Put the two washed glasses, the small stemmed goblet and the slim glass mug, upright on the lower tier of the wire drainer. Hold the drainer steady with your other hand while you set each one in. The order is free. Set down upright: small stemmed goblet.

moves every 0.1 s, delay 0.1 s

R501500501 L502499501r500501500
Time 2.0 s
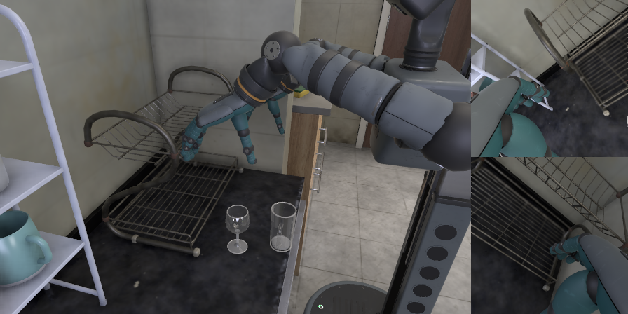C528 R521598474500600500404500529096t515488623i521606624m504606625r487607622l472604602e570553531 L494574387500600500596500471096t515512623i521394624m504394625r487393622l472396602e567542338

R503497497500500502500t500506501i500494501m500494500r500494500l500496502 L503502501502500500500t500499500i500501500r500504500l500503501
R505492491501500504500t500511501i500489501m500488500r500488500l500491504 L506505502504499499500t500488503i500506502m500503501
R509485482503500508500t500511501i500488501m500488500r500488500 L511511502508499498500t500498501i500502501m500503500l500501500
R513477473504500512500t500512500i500488500m500488500r500488500 L515516503512498498500t500500501i500501500m500503499l501502501
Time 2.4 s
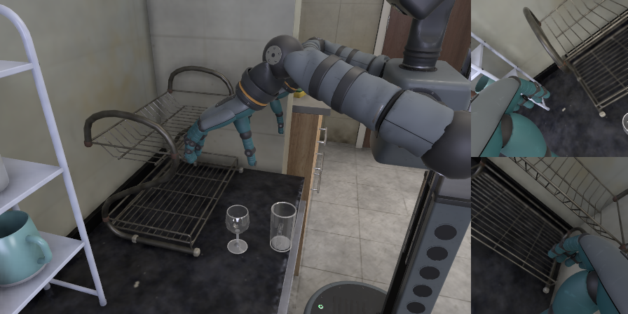C528 R523594470493600502405493529082t515498624i521595626m504596625r487596622l472596606e567550527 L496576388502600507596500472094t515505625i521398625m504396626r488397622l472398603e568548336

R515472467504500514500t500512500i500489500m500488500r500488500l501495503e488466467 L518520505515498497500m500502499
R515471465504500515500t500512500i500490500m500488500r500488500l501490503e495450459 L520522507516498497500
R510474467504500515500t500512500i500489500m500488500r500488500l501485502e498456458 L520523507517498497500i500497499
R501478472504500513500t500511500i500489500m500488500r500489500l500485501e496475463 L520523507517498496500
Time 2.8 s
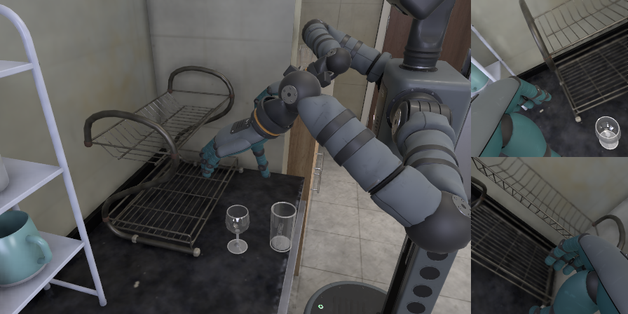C528 R527582455471595509409469528053t515513624i521581626m504580625r488580622l473585609e564533510 L504586391505595532597503476094t515508624i521401626m504398625r487397622l473400604e568579336

R485485480503500509500t500509500i500495500m500495500r500495500l500490500e495491474 L520524507517498496500
R469492487501500506500t500502500i500496500m500496500r500496500 L520524507517498496500
R459497491501500504500t500502500l500498500 L520524507516498496500
R455499493501499503500t500507499i500494499m500496499 L520523507516498496500
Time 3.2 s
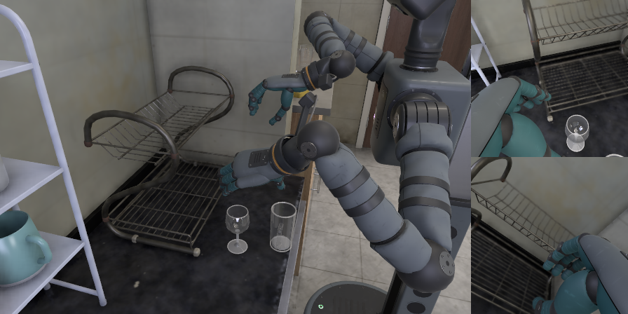C528 R514578448461591512413459527039t515520625i521573626m504573625r488573622l473575609e562531501 L513596395509583556598503480094t515508624i521401626m504398625r487397622l473401604e577603344

R453500493500499503500t500502500i500499500m500499500 L520523506517498496500
R453500494500499504500 L520524506517498496500
R454500494501499504500e487523487 L520524507517498497500
R456499494501500503500e485532487 L520524508517498497500
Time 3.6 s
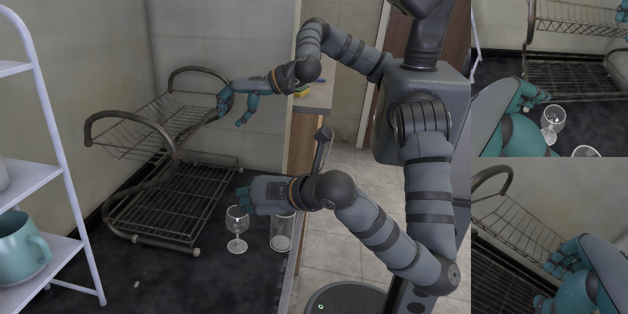C528 R493577445457589513414455526035t515522624i521572626m504572625r488573622l473575609e557537496 L521606398510564576599502485094t515508624i521401626m504398625r487397622l473401604e593617356

R465500496500500502500t500499500e489525487 L520524508516498496500
R476501498500500502500e495512489 L519523506515498497500
R487500500 L516518505513499498500
R496500501 L511512504509500498500
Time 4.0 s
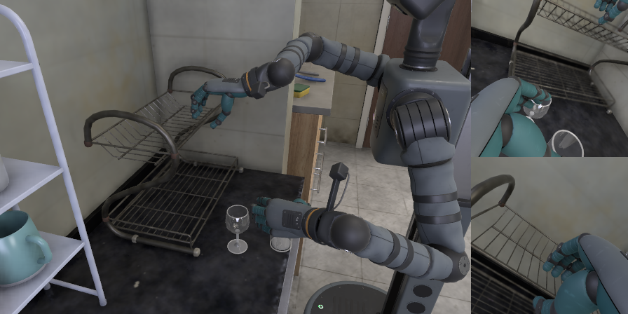C528 R481577443456589514415454526036t515521624i521572626m504572625r488573622l473575609e554543491 L529615402510544589599501488094t515508624i521401626m504398625r487397622l473401604e607623369

R500500501 L506507503505500499500
hold
hold
L501499501
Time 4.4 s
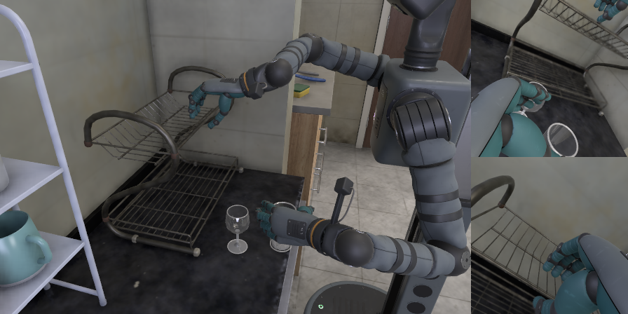C528 R481578443455588514415453526036t515521624i521572626m504572625r488573622l473575609e554544491 L530617402511540591599501488094t515508624i521401626m504398625r487397622l473401604e608624371

hold
hold
R503499502 L502499501
hold
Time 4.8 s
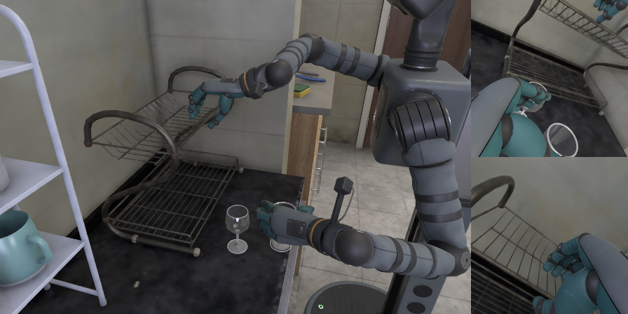C528 R481578443455588514415453526036t515521624i521572626m504572625r488573622l473575609e554544491 L530617402511540591599501488094t515508624i521401626m504398625r487397622l473401604e609624371

L502499501
hold
hold
R499503501t500503500i500496500m500497500r500496500l500497500 L501508505
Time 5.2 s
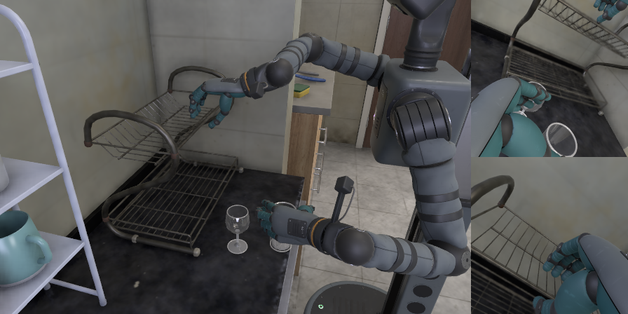C528 R481577443455588514415453526036t515521624i521572626m504572625r488573622l473575609e554544492 L531617403511540591599501488094t515508624i521401626m504398625r487397622l473401604e609624371

R497508501t500505500i500494500m500495500r500495500l500495500 L502517511500500499500t500497500i500498499m500504500r500503500l499504502
R494513502500500501500t500505500i500494500m500495500r500495500l500495500e496514499 L502526517t500495500i500503499m500506500r500505500e512497501
R492515502500499501500t500504500m500496500r500496500l500496500e495520500 L502532521499500500500t500495500i500505499m500506501r500505500e516492492
R494513502t500504499i500497499m500499499r500498500e496516499 L503529520t500495500i500500499m500504501r500505500e512493493
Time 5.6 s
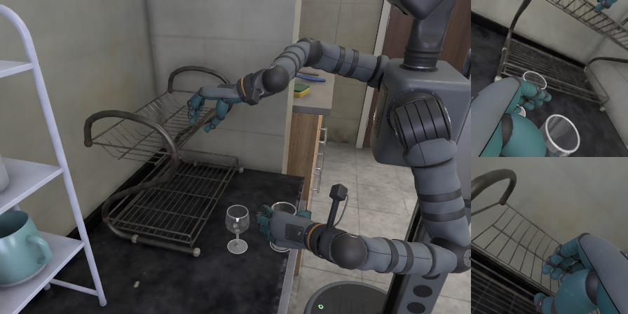C528 R478583444455588514415453525025t515527624i521566626m504566625r488567622l472569609e553549491 L531628409511540591599500488085t515504624i521405626m504403625r488402622l472404606e614622372

R496509502t500501500i500499500m500499500 L503522518t500499500i500499499m500501500e508495497
R499505501t500501500 L503515513t500495501i500501500m500502500e504498501
Ri500501500 L503510508t500499500i500501500m500501500
Lt500496500i500501500
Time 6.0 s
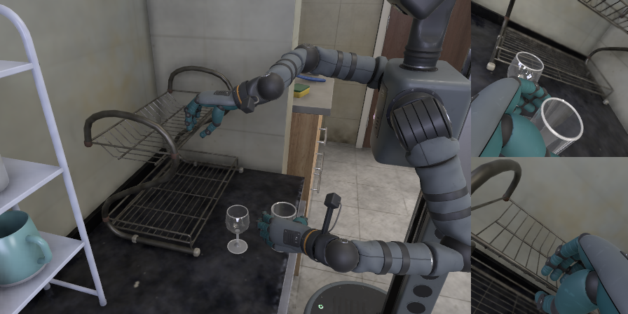C528 R477586444455588514415453525022t515528624i521565626m504566625r488566622l472568609e553551491 L532635415511541591599500488079t515499625i521405626m504406625r488405622l472404606e616621372

R501499501 Lt500491501i500504501m500502500
Lt500502500i500501500m500499500l501502501
Lt500498500i500504500m500505500r500506500l501513503
Lt500494499i500508499m500510500r500511500
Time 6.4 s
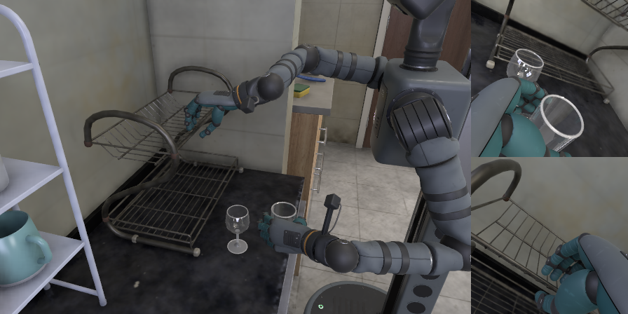C528 R476585444455588513415453525022t515528624i521565625m504566625r488566622l472568609e553551491 L532635415511541591599500488075t515497625i521408626m504407625r488406622l473409608e616621372

L501500501i500510500m500512500r500512500l500509501
Lt500492500i500511500m500511500r500511500l500505500
Lt500497500i500505500m500500499r500505500
Li500500499m500500499r500503500l500501500
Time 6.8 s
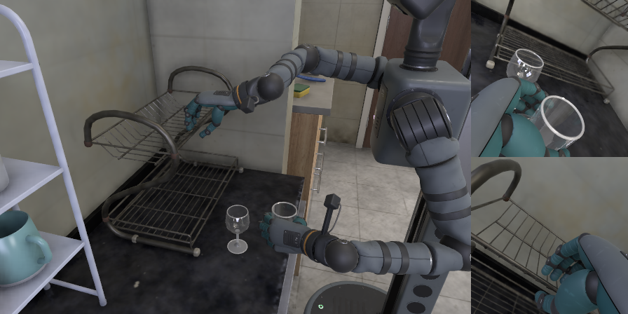C528 R476585444455588513416453525022t515528624i521565625m504566625r488566622l472568609e553551491 L532636415511541591599500488058t515491625i521418626m504418626r488419622l473420609e616621373

Lt500489499i500502500m500501500r500501500
Lt500483498i500506500m500504500l500499500
Rt500504500i500496500m500495500r500495500l500495500 L501497500t500483498i500508500
L501494500t500482498i500510499m500507499l500502500
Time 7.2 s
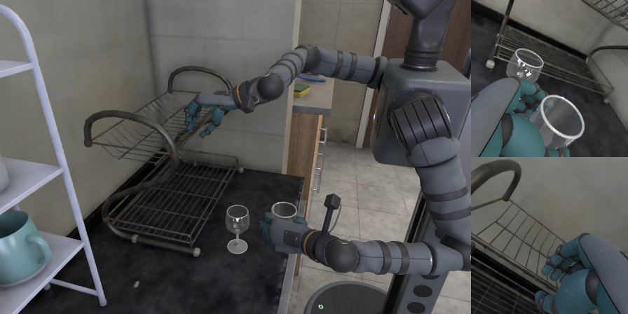C528 R476585444455588513416453525020t515529624i521565625m504564625r488565622l472567609e553551491 L532635415511541591599500488056t515488624i521417625m504417625r487418622l473419609e616621372

Rt500504500i500496500m500495500r500495500l500495500 L500487498i500511499m500508499
Rt500504500i500495500m500495500r500495500l500495500 L500478493
Rt500504500m500495500r500495500l500495500 L500475490m500507499
Rt500504500i500495500m500495500r500494500l500495500 L500477490
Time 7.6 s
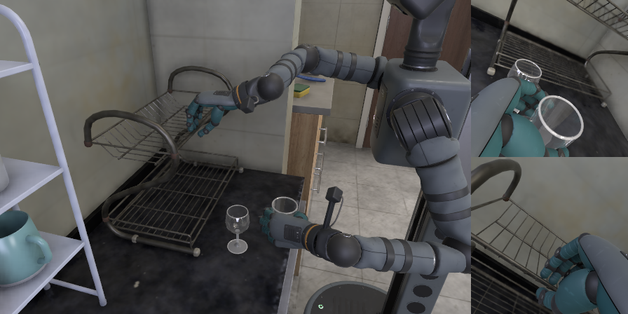C528 R476585444455588513416453525008t515535624i521559625m504557626r488558622l472560609e553551491 L531628412511541590599500488056t515488624i521417625m504418625r487418622l473421609e616620369

Rt500504500i500495500m500495500r500494500l500495500 L500484493
Rt500504500i500495500m500497500r500495500l500495500 L501493497
Rt500504500i500495500m500500499r500499500
Rt500503499i500499499m500497499r500498499l501495500 L501499501
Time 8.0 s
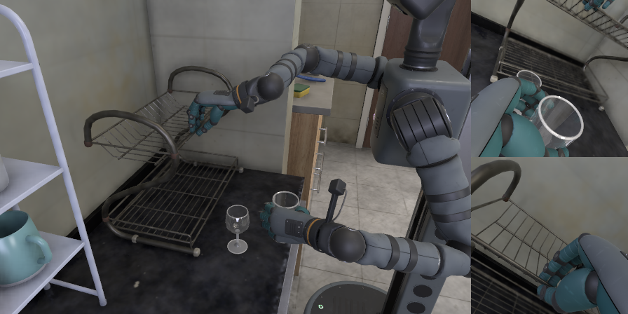C528 R476585444455588514416453525001t515538625i521553626m504555626r487553622l472554609e553551491 L531624410511541591599500488056t515488624i521417625m504418625r487418622l473421609e615619367

Rt501509497i500497498m500495498r500497499
Rt501514494i499495497m500494497r501496498 L499496503
Rt501515494i499494498m501494497 L495491508500498500500
Rt501515494 L490484517499496500500
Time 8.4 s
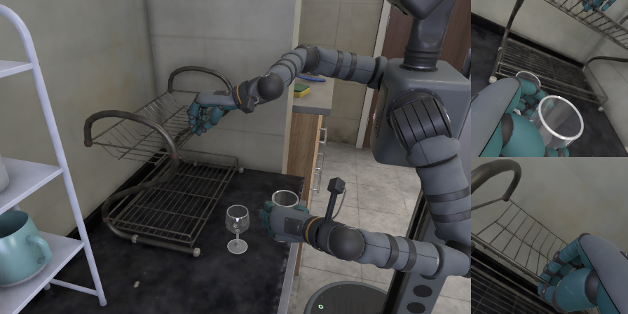C528 R476586444455588514415453525000t516540624i520550624m504553625r488554622l473550609e553551491 L530622412510541591599499489056t515488624i521417625m504418625r487418622l473421609e614620366

Ri500495498 L484477525499494500500
L479473532499493500500e472511505
L477474536499493500500e464514511
Ri500496498 L477480538499493501500e462514517
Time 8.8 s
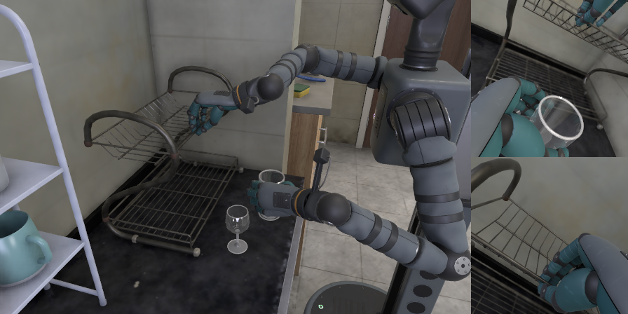C528 R476586445455588514416453525000t516540624i521550624m504553625r488554622l473550609e553551491 L521612426502542591600499498056t515488624i521417625m504418625r487418622l473421609e602624369

L477490541499493501500
L476499543500494500500
L475506545500495499500e471509532
L475510546499495500500e471504523
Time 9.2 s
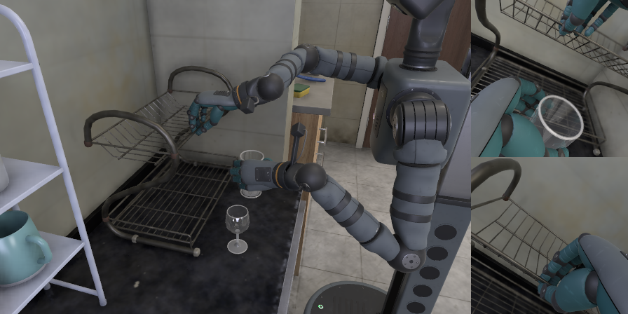C528 R476586445455588514416453525000t516540624i521550624m504553625r488554622l473550609e553551491 L509611444494543590600499507056t515488624i521417625m504418625r487418622l473421609e588629381

L476511546499495500500t502482498e470500516
L473510541499495500500e467497514
L468508534499494500500e467495517
L464507526499493500500e466493516
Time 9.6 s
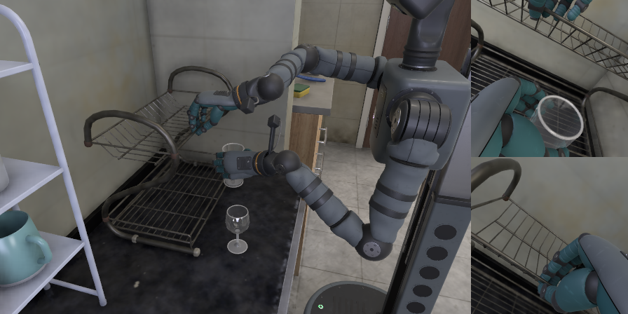C528 R476586445455588514416453525000t516540624i521550624m504553625r488554622l473550609e553551491 L496615462487544589599499515056t515488625i521417625m504418625r487418622l473421609e574628388

L460506519499492500500e464490513
L459507515499492500500e467488513
L462511513499493500500e471487512
L470515512499495500500e477488508
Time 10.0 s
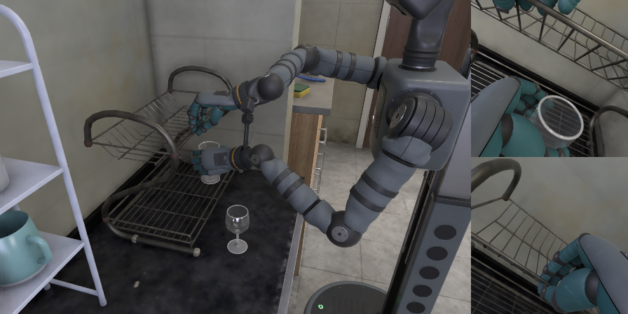C528 R476586445455588514416453525000t516540624i521550624m504553625r488554622l473550609e553551491 L478619470478545586597499525056t515488625i521417625m504418625r487418622l473421609e560623393

L479518509e484491507
Rt500514495m500497499r500496498 L488518505e492495506
L495515503e496497503
L499510501e497498500
